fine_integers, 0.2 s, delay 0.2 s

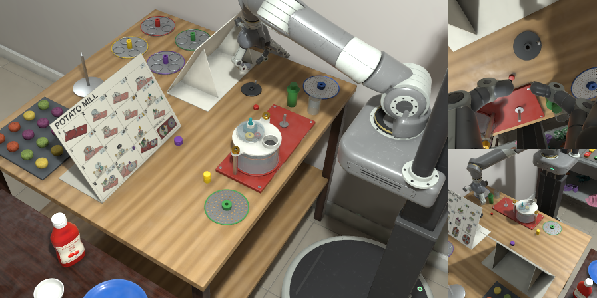R 640 -208 149, -3 -4 -100, -43 -90 5, 24, tips 0 -25 158, 30 126 156, 0 22 160, -30 124 157. Camera -149 1188 1373, 38 -58 -72, -84 -55 0
63951,-20780,14877,30142,-6911,-309,2444,0,-2532,15796,3034,12570,15588,0,2242,15958,-3034,12422,15699

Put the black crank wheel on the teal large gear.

65714,-23825,10511,29073,-10502,-230,2424,0,-2466,15778,3034,12458,15738,0,2256,15950,-3034,12430,15690
